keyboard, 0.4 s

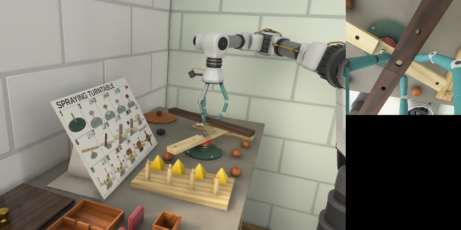R 162 343 1059, 1 100 0, 65 -1 76, 48, tips 0 -33 199, 24 15 199, -24 15 199. Base. Camera 1270, 2 30 95, 100 -5 0

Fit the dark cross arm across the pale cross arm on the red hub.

> a6 f7 s18 e1 x15
